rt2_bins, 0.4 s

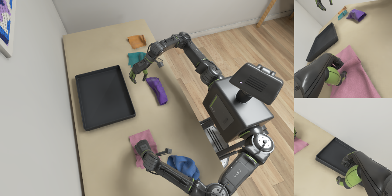R 439 -364 959, 10 14 -98, 100 -1 10, 40, tips 15 19 124, 21 74 125, 4 74 125, -13 75 122, -27 77 109. L 529 6 794, 1 -3 -100, -7 100 -3, 4, tips 17 -44 120, 21 -62 124, 4 -64 124, -13 -63 122, -28 -65 109. Base. Camera 618 275 1835, -18 -49 -85, -94 33 0

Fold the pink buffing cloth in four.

0 128 128 128 128 128 128 149 128 128 128 128 128 128 128 128 128 128 128 128 128 128 128 128 131 128 128 128 128 255 128 125 128 128 131 127 128 131 128 128 130 128 128 130 128 128 128 128
